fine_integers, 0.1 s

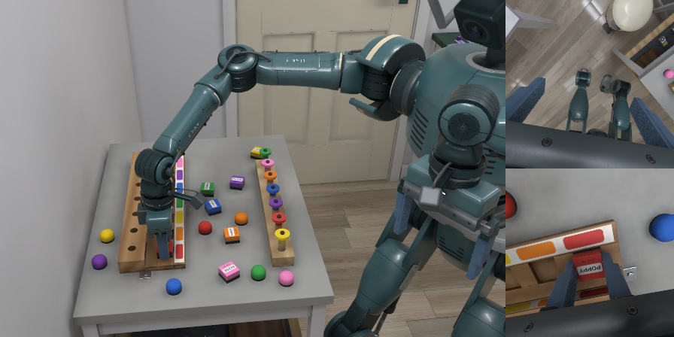R 539 -373 30, 0 2 -100, 56 83 2, 32. L 388 150 308, 0 0 -100, 0 -100 0, 110. Base. Camera 953 425 819, -53 -64 -55, -77 64 0
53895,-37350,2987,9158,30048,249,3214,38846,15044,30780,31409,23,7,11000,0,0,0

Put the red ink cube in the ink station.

53969,-37414,2987,9163,30026,252,4714,38854,15037,30780,31409,21,5,11000,-22,5,-2
